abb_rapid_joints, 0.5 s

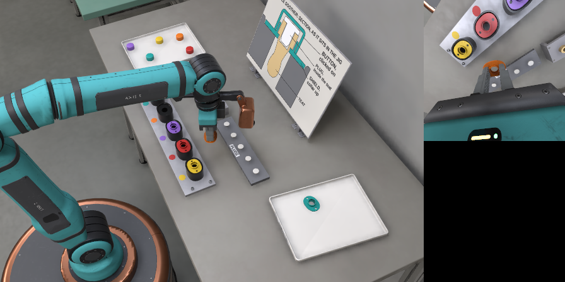R joints -14 -16 115 -1 80 24, 481 102 954, 1 -1 -100, 16 99 -1, 22. Camera 407 -778 2003, 6 63 -78, 99 -13 -4
MoveAbsJ [-14.1,-15.8,115.3,-0.8,80.1,23.6], vmax, fine, tool0;
g_MoveTo 21.7;

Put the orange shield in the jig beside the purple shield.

MoveAbsJ [-32.7,-18.9,117.8,-0.1,81.0,26.4], vmax, fine, tool0;
g_MoveTo 0.0;
